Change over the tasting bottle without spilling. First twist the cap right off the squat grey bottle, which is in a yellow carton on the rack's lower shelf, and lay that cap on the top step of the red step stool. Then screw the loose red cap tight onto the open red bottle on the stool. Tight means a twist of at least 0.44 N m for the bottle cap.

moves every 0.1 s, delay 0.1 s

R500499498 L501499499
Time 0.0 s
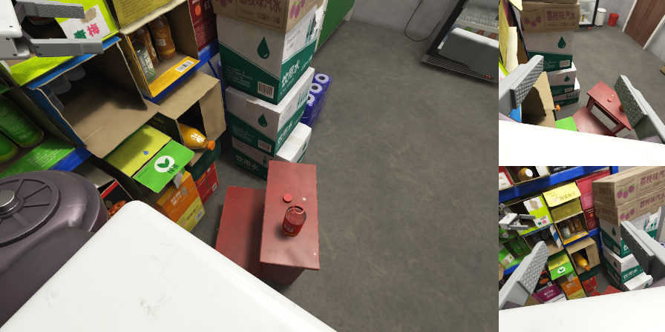C556 R561526317441507581581499559104e635564231 L431550362578529555555512417104e373530255

R500499498498500504500 L513496505497498499500
R500499498493501510500 L532492514493494498500
R501500499490501514500 L546490522490492497500
R502500499489501515500 L550489525489491497500
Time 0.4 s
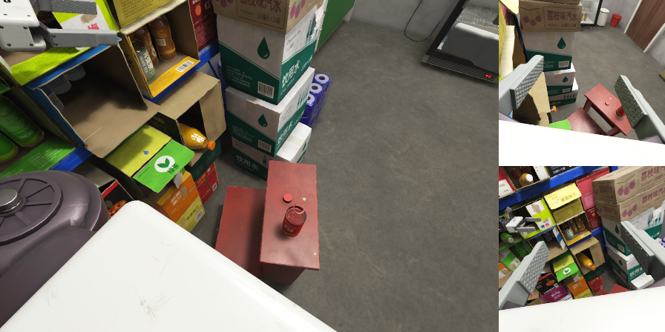C556 R561526317441507581581510558104e635564231 L439548367576531557559505419104e373529259

R501500499489501515500 L548488528488491496500
R500499498490502515500 L545488531488491494497
R499499498490502515500 L543488534489491492500
R500499498489501515500 L542489537490491491496
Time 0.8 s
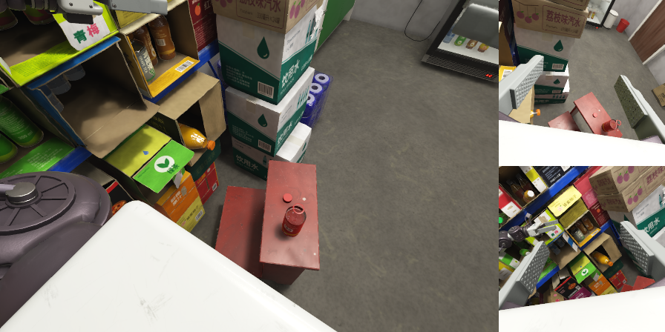C556 R560526317442507581577535553104e635564231 L458544379571536560568488428103e375525277

R500499499489501515500 L541490539490491490500
R501499499490501515500 L540492541491491488500
R500499498490501515500 L539495543491492486500
R500500498489502515500 L537497543492492485500
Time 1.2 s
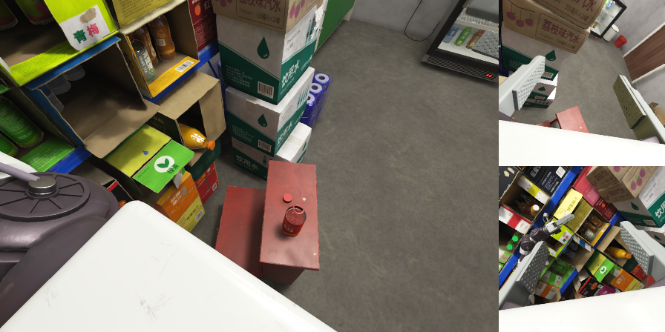C556 R561526317441507581568558545104e635563230 L474541396569534564572468439100e382532303

R500499498489502515500 L537499542492492484500e542547558
R500499498490501515500 L535501540493492484500e542537545
R500499497490501515500 L533502538494493483500e537529534
R500499498489501515500 L529505536494492482497
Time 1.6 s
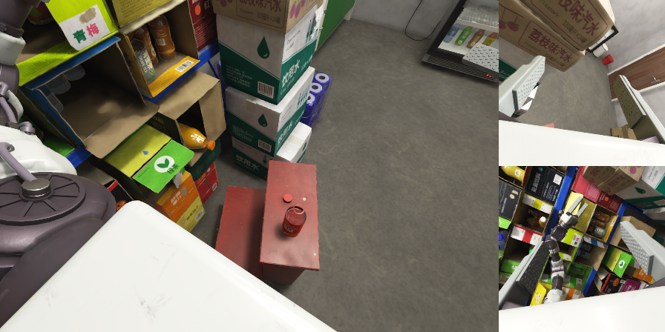C556 R560526317442507581556575534104e635563230 L487541411569527567569448450100e397550326

R500499498489501515500 L524506534495492482500
R500499499490501515500 L519508530495492482500
R500500498490502516500 L515509527496492482500
R500499498489502515500 L510510524497492482500
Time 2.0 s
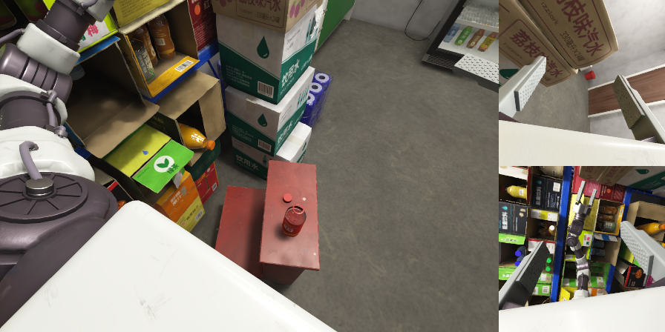C556 R560526317441507581537591519104e635563230 L497545427567515573557426463097e408560335

R500499498489501515500 L506512521497492481500
R500499498489501515500 L501514518497492481500
R500500498490501515500 L497515515498493482500
R500499498490501515500 L493515513498492482500
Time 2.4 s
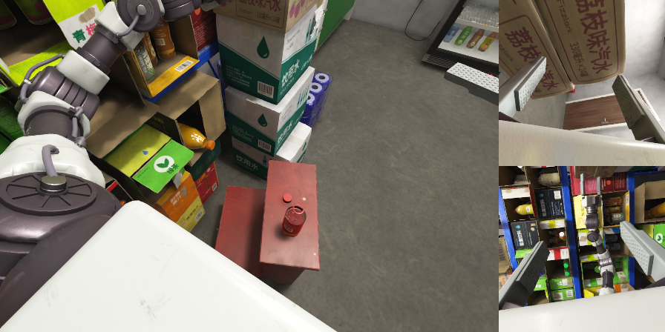C556 R560526317441507581519598505104e635563230 L500549434562503579541414471097e414571336

R500499499489501515500 L491516510499492481500
R500499499489502515500 L490515508499492481500
R500500499489502515500 L489516507499492482500
R500500498490501515500 L487515507499491482500
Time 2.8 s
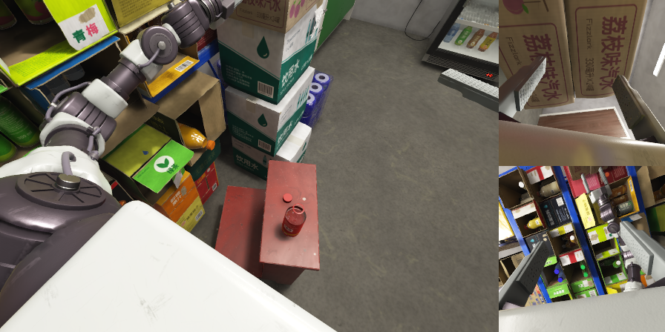C556 R560526317442507581498599489104e635562230 L496556440552490585521405476097e418582333

R500499498490501515500 L486516505499491482500
R501499498489502515500 L486515504499491482497
R500499498489502515500 L485515503499491482500
R500500498489501515500 L484514502500490482500
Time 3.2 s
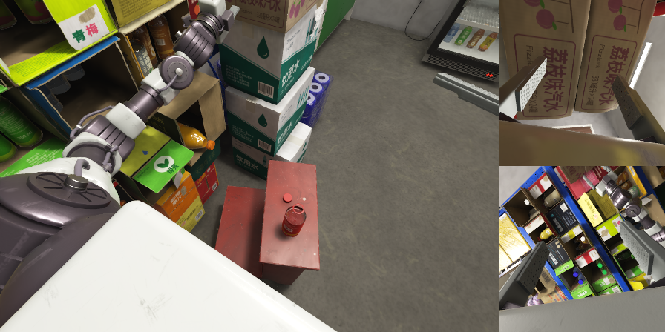C556 R560526317442508581474593473104e635562230 L490564443536479591496402479094e424594329

R500500499490501516500 L484513501500490482500
R500499499490501516500 L485514500500490483500
R500499499489501515500 L484513499500490483500
R500499498489501515500 L484513498500490482500
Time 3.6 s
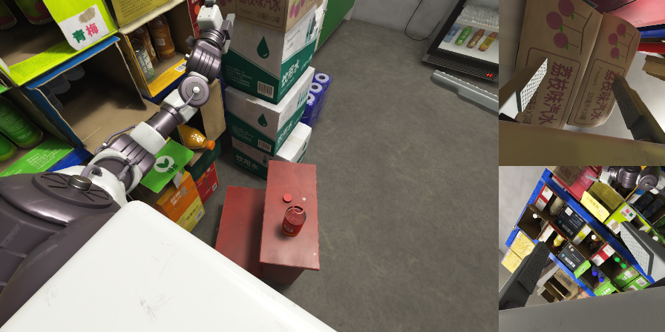C556 R560526317441507581457581462104e635563230 L484569443520473594477405478094e433603326

R500499498489502515500 L484513497500489482500
R500499498490502515500 L485513496500489483500
R499499499490501515500 L485513495500489483500
R499500499489501515500 L484512494501489483500
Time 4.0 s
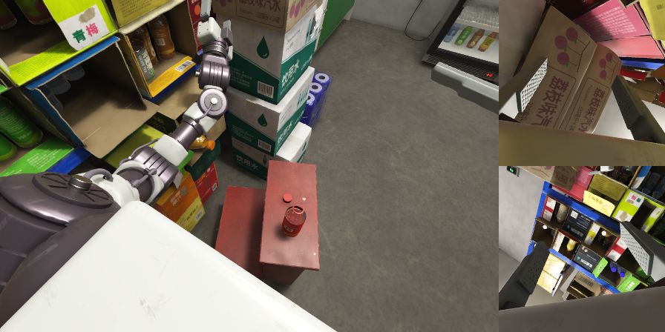C556 R560526317442507581438561450104e635562230 L477576442497471596456414473094e445610323

R499500499489501515500 L484511493501489483500
R500499498489501515500 L484511493501489483500
R500499498490501515500 L484512492501488483500
R500499499490502515500 L485512491501488484500
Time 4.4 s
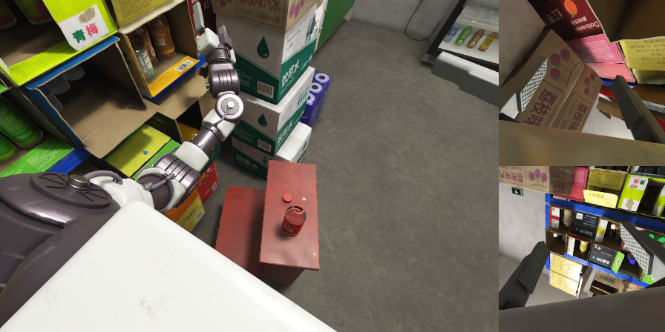C556 R560526317441507581427538443104e635562230 L470581440476473593442427464094e458614321

R499500499489502515500 L485512490501488484500
R499499499489501515500 L485511489501489483497
R499499499490501515500 L485511488502488483500
R499499499490501515500 L484511487502488484500
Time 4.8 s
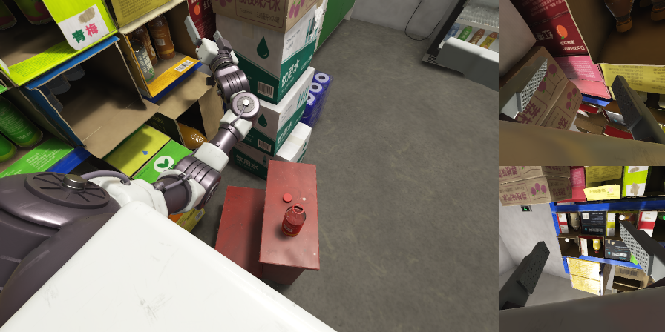C556 R560526317441507581420512441104e635562229 L465586436456479587434442453092e470614320

R499499499489501515500 L485512487502488484500
R499499499489501515500 L484512486502488484500
R499499499489502515500 L485511485502487484500
R499499499489502515500 L485511485502487484500
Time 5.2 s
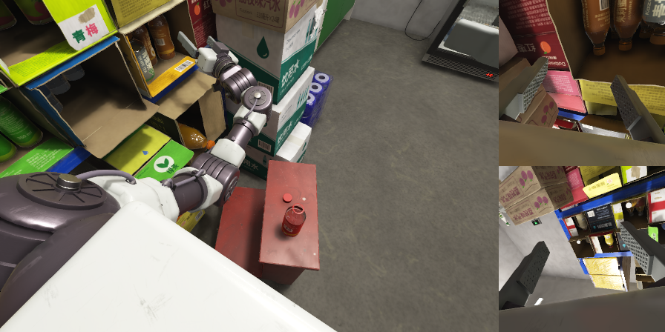C556 R560526317441507581419486442104e634562230 L459591431438489578432459440091e481611320

R499499498489501515500 L486511485502487484500
R499500499490501515500 L486511484502487484500e525482505
R499499499490501515500 L486511483502487485500e528481503
R499499499489501515500 L486511483503487485500e530479503
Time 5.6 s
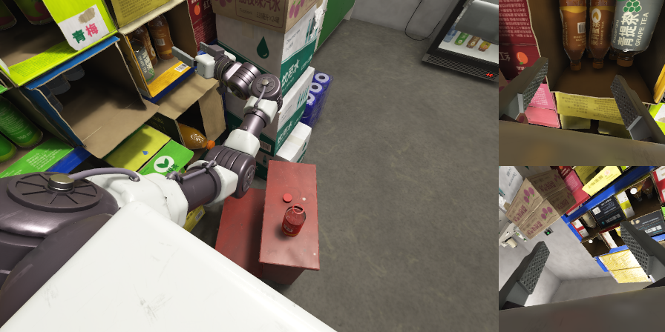C556 R560526317441507581424461448104e634562229 L453596425424502565436476427091e490606322

R499499499489501515500 L486512483503487485500e528478503
R499499499489502515500 L487511482503487485497e526476505
R499499499490502515500 L487511482502487485500e523475506
R499499499490501515500 L487511482503487485500e519475508
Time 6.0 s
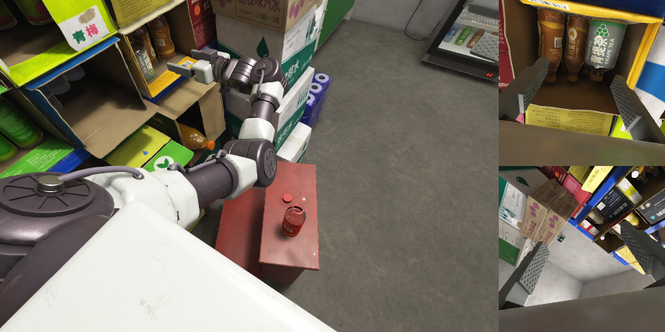C556 R560526317441507581434438458104e634562229 L448601418415516551447491415088e501598322

R499500499492501511500 L490509486502489488500
R498499499496500505500
R498499499499500501500
hold
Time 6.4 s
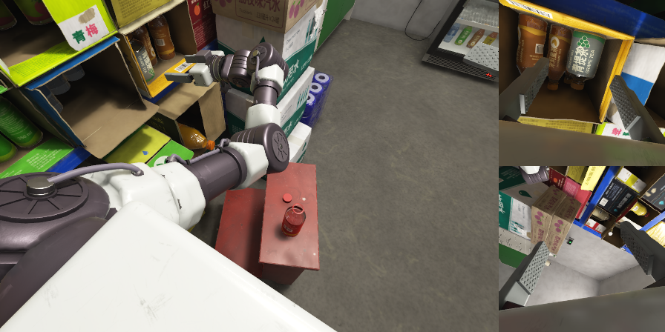C556 R560526317441507581442426465104e634562229 L445604414413526541457500410088e506591325

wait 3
R498499499 L498499498
R498499498 L497499498
L498499498
hold
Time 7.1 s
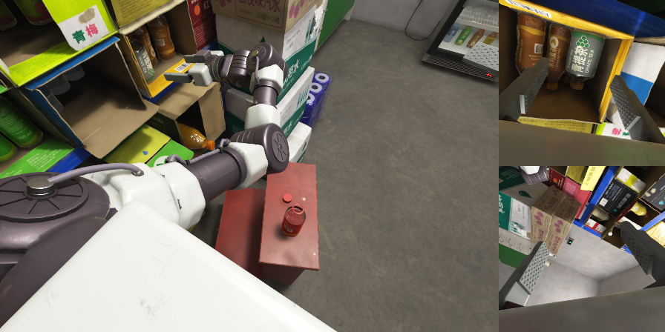C556 R560526316441507581442426465104e634562229 L445604414413526541457499410088e506591325

hold
hold
L490500500
L480500502
L469501505
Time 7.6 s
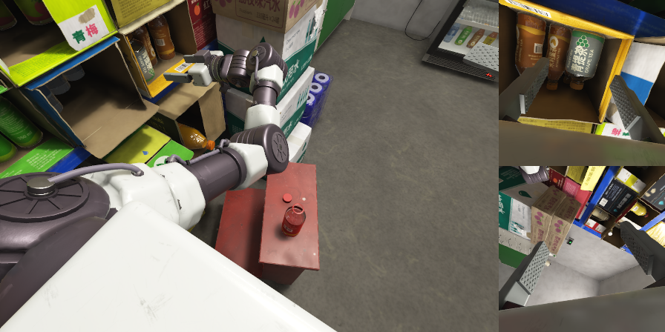C556 R560526316441507581442426465104e634562229 L444604414413526541457499410088e505592325

L463502508
L460503512
L463503515
L464503516
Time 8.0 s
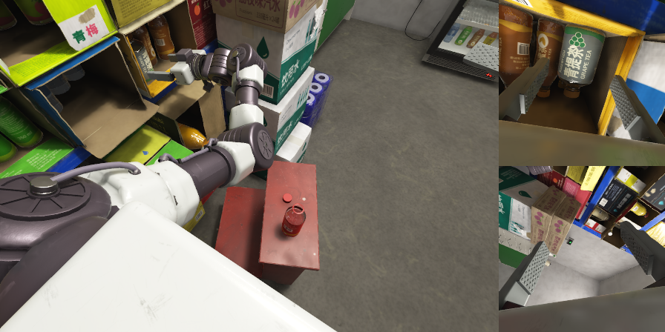C556 R560526316441507581442426465104e635562229 L432605416413526541457499410088e498594328

L466502515
R499499499 L470501514
L475500511
L479500509
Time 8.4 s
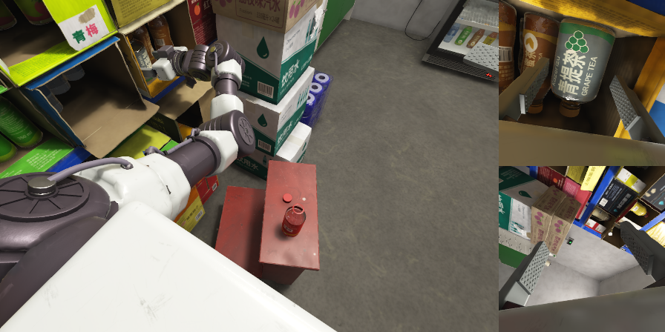C556 R560526316441507581442426465104e635562229 L417606424413526541457499410088e488592334

L482499507
L487499505
L491499503
L495499501
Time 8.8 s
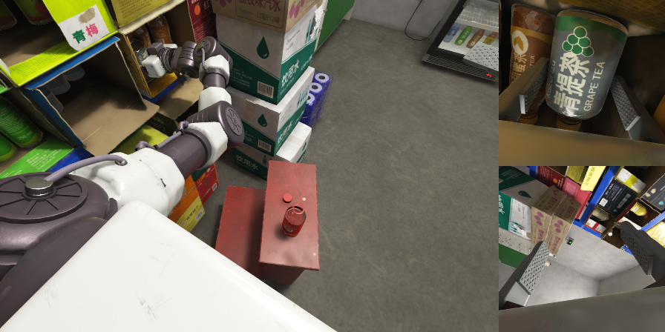C556 R560526316441507581442426465104e635562229 L409607427413526541457499410088e483589338

hold
hold
L500499499500500500486
hold
